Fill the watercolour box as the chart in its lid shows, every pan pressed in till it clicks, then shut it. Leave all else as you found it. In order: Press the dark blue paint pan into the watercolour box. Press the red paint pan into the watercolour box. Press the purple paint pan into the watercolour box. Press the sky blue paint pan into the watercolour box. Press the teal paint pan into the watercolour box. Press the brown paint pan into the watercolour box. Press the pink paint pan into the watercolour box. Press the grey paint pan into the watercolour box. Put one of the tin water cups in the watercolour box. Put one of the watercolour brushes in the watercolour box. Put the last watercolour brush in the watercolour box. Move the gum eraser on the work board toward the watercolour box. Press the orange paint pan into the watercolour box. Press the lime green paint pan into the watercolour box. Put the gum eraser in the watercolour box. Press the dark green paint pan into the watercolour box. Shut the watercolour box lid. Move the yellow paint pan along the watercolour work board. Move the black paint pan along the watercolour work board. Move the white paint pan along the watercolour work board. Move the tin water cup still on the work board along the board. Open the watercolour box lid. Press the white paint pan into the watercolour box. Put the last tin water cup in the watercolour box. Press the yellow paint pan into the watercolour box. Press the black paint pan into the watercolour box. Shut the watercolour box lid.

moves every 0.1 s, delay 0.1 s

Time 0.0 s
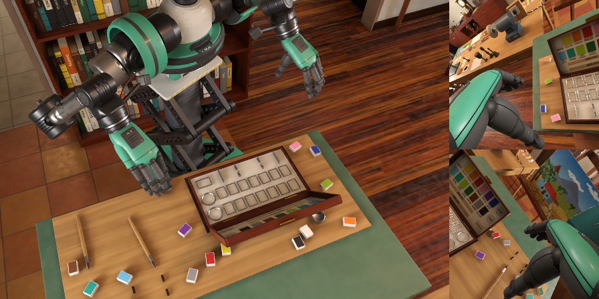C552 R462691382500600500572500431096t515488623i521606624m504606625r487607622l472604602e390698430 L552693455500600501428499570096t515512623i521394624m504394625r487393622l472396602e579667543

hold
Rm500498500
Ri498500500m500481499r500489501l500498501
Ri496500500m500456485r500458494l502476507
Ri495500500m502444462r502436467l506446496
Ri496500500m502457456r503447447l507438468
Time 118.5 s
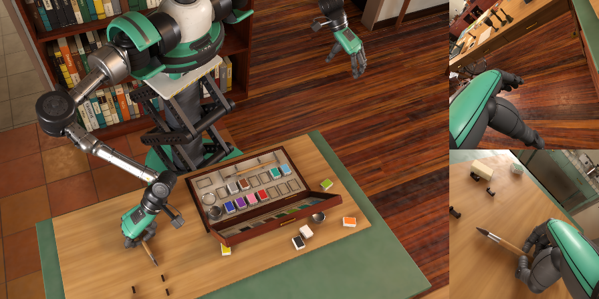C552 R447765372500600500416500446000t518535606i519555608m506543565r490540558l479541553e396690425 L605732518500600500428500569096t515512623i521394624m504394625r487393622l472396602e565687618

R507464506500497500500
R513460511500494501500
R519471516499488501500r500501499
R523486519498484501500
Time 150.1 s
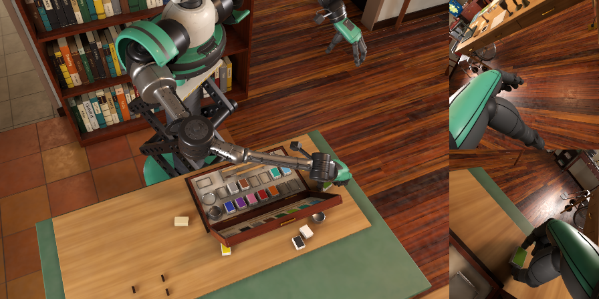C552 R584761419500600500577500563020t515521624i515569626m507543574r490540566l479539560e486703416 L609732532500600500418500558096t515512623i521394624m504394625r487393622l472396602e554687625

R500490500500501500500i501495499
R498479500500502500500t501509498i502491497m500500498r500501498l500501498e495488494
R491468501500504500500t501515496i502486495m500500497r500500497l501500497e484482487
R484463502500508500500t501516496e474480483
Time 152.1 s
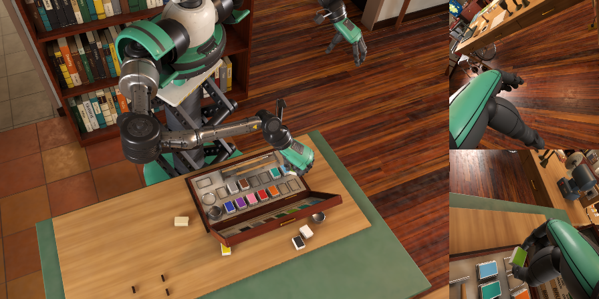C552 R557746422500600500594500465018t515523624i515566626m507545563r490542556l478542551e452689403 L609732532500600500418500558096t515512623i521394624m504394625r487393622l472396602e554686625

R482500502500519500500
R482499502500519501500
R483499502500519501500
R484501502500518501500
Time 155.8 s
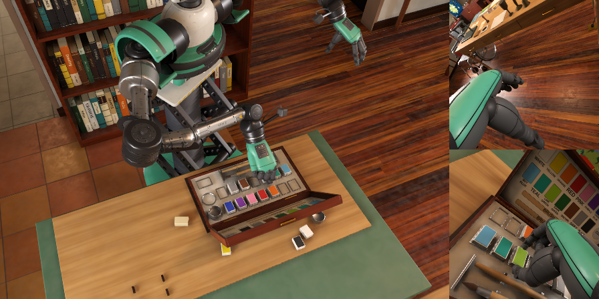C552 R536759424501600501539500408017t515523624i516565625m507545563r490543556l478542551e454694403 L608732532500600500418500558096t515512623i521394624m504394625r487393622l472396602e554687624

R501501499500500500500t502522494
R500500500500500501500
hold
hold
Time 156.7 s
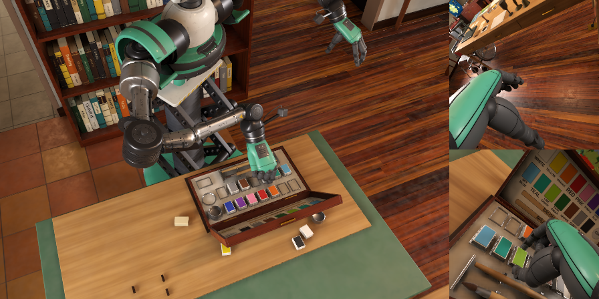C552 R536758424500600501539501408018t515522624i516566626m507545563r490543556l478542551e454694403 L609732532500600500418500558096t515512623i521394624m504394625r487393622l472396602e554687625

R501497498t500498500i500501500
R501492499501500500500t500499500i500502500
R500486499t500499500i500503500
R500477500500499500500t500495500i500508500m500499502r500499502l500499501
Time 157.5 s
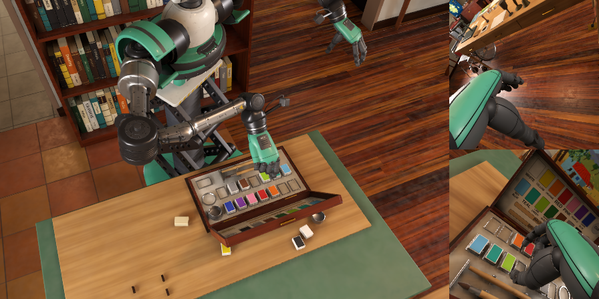C552 R536747423500600501543501410031t515515624i515577626m507543569r490541561l479539555e452690402 L609732532500600500418500558096t515512623i521394624m504394625r487393622l472396602e554687625

Rr500500502l500500502
Rr500500502l500500502
Rr500500502
Rr500500502l500500502
Rr500500502 B497496500
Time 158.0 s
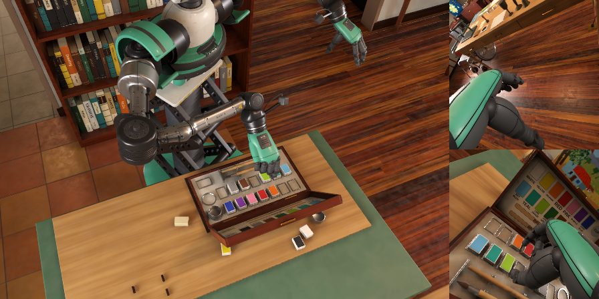C552 R536747423500600501544501410030t515516624i515578626m506543574r490541564l478539558e451690402 L609732532500600500418500558096t515512623i521394624m504394625r487393622l472396602e554687625

B493489500
Rr500499501l501500501 B488480500
B483473499
B479466499
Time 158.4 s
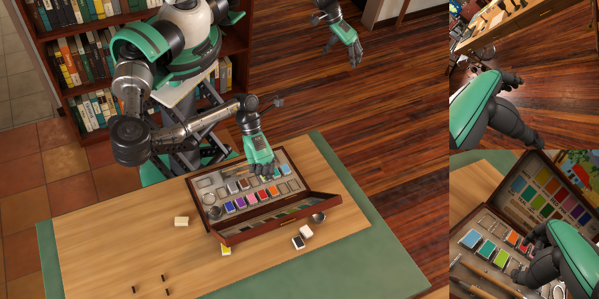C552 R529747420499600500544501410030t515516624i515578626m506543574r490540566l479539559e443690399 L601732528499600500418500558096t515512623i521394624m504394625r487393622l472396602e546687621

B476461500
B474457500
R499500500 B473456500
B472456499
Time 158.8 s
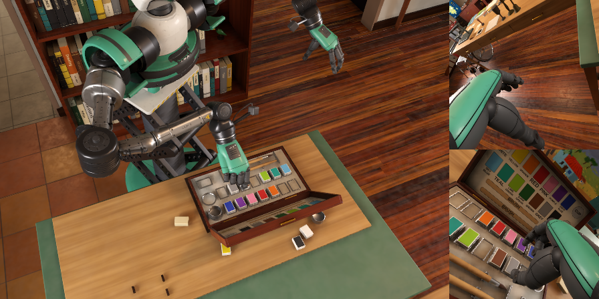C552 R509747412499600501544501410030t515516624i515578626m506543574r490540566l479539560e424690391 L582732520500600500418500558096t515512623i521394624m504394625r487393622l472396602e528687613

B473457499
B475459500
B478464500
B481470500
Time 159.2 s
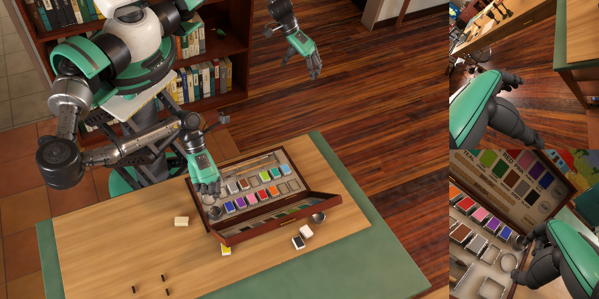C552 R490747404500600501544501410030t515516624i515578626m506543574r490540566l479539560e406690383 L563732512500600500418500558096t515512623i521394624m504394625r487393622l472396602e509687605

B486477500
B491485500
hold
hold
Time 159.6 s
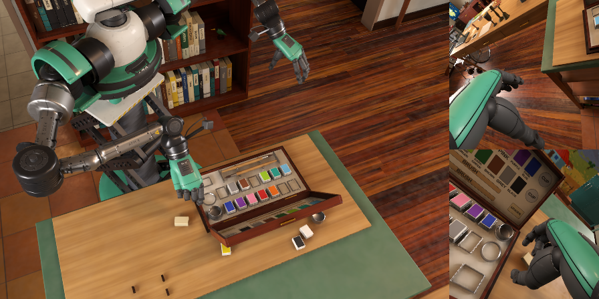C552 R483747401500600501544501410030t515516624i515578626m506543574r490540566l479539560e398690380 L556731509500600500418500558096t515512623i521394624m504394625r487393622l472396602e502687602

hold
R499500497500503500500t500501500
R493500492500507500500
R490500487500512500500
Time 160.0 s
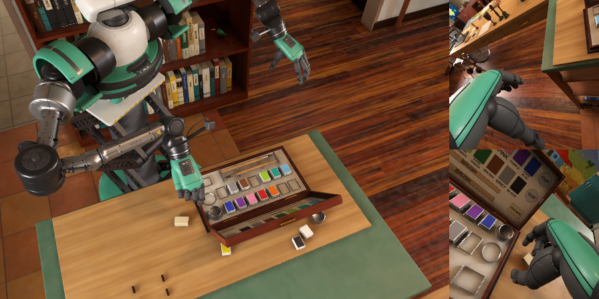C552 R483747400500600501540501408029t515516624i515578626m506543574r490540566l479539560e398690380 L556732509500600500418500558096t515512623i521394624m504394625r487393622l472396602e502687602

R490501485500516500500
R490502485499518500500
R490504486499518500500
R490507485499517500500
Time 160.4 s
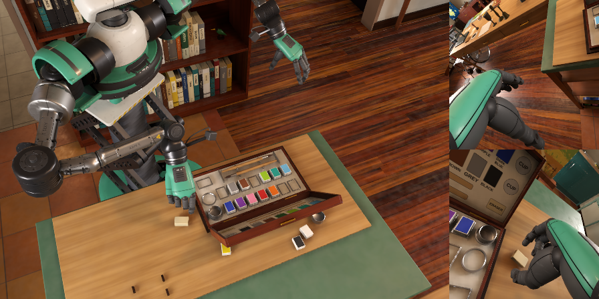C552 R478748393500600500516500401029t515516624i515578626m506543574r490540566l479539560e397691380 L557732509500600500418500558096t515512623i521394624m504394625r487393622l472396602e502687602

R490510485500515500500
R492515488500509500500
R495518492500504501500
R497513497e500501500
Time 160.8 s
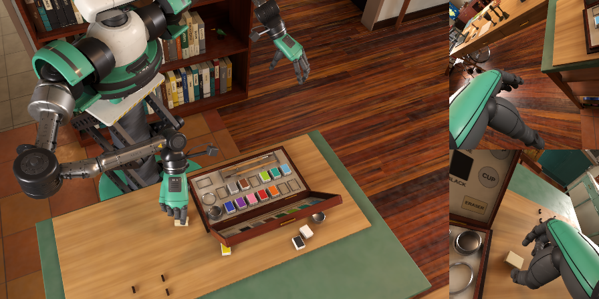C552 R475754388500600500501500400029t515516624i515578626m506543574r490540566l479539560e397694381 L556732509500600500418500558096t515512623i521394624m504394625r487393622l472396602e502687602

hold
hold
hold
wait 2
R498504500500500499500t500505500i499495500
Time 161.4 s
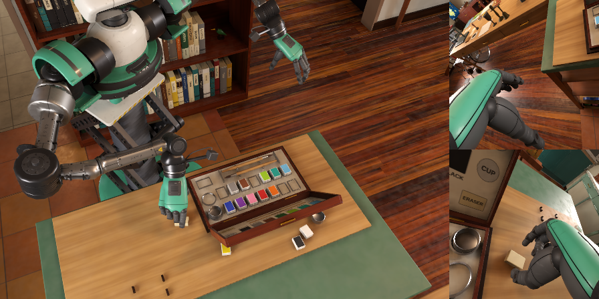C552 R475755388499600500501500400029t515516624i515578626m506543574r490540566l479539560e397693381 L556732509500600500418500558096t515512623i521394624m504394625r487393622l472396602e502687602

R497509500
R496512500i500495500
R498511500t500504500i500494500
R499509500t500504500i500494500
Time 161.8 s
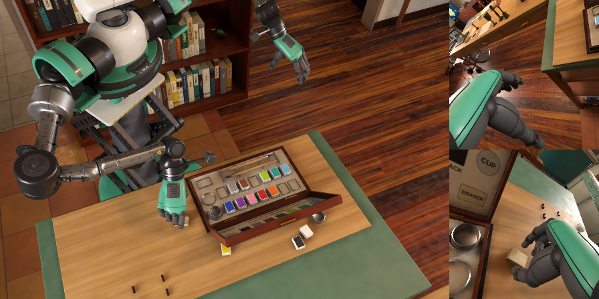C552 R474759388500600500501500400022t515521624i515572626m506543574r490540566l479539560e396695381 L556732509500600500418500558096t515512623i521394624m504394625r487393622l472396602e502687602

R500506500i500494500
R500503500t500504500i500494500
Rt500504500i500494500
Rt500504500i500493500
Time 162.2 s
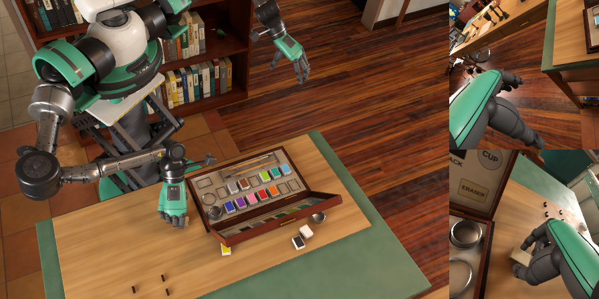C552 R474761388500600500501500400014t515526624i515566626m506543574r490540566l479539560e396695381 L556732509500600500418500558096t515512623i521394624m504394625r487393622l472396602e502687602

R500498500t500504500i501493500
R500490500499499500500t500502500i501495499
R500480501t500508498i501491497m500500499r500500499l500500499
R504469508500498500500t501514496i502487495m500500497r500500497l500500497
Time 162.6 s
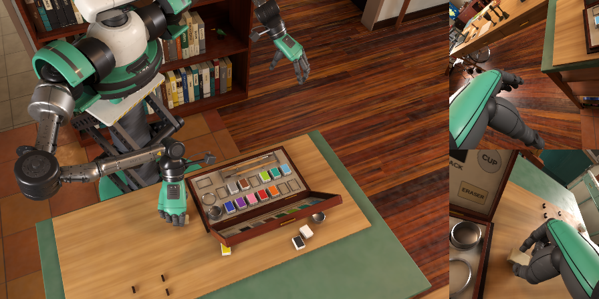C552 R474757388500600499502499400012t515526625i516562626m506543574r490540566l479539560e396694381 L556732509500600500418500558096t515512623i521394624m504394625r487393622l472396602e502687602

R508464517501496500500t502516495i502486495e509488500
R514473528501491500500t502517495i503485495m500500497r500500497e515490500
R518487538500485500500m500500497r500500497l501501498e523494502
R522497544500482500500t501515496i502485495m500500497l501501498e528499503
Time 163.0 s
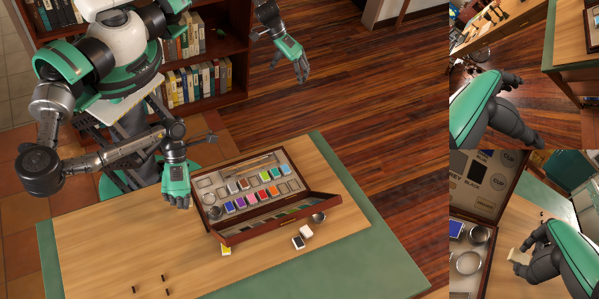C552 R479746399500600500515500401010t515528624i517562626m506544570r490540562l479539556e401691381 L556732509500600500418500558096t515512623i521394624m504394625r487393622l472396602e502686602

R523501546500483500500m500500497r500500497l501501498e532501505
R520509543501485500500m500500497r500500497l500500498e530505506
R517515536501488500500e527507507
R510520522501492500500t502515496m500500497r500501497l500500498
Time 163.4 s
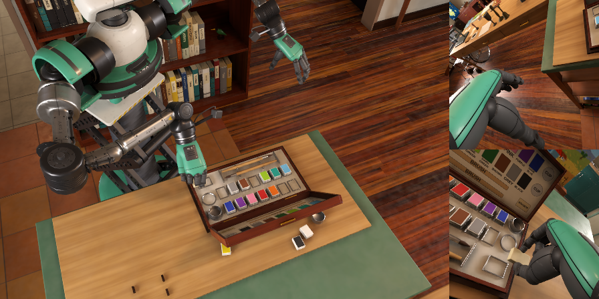C552 R487750417500600500536500407010t515528624i516562626m506544567r491540559l479540554e414692383 L556732509500600500418500558096t515512623i521394624m504394625r487393622l472396602e502687602

R505520510
R501513503
R500505500500500499500m500501498r499501499l500501499
hold
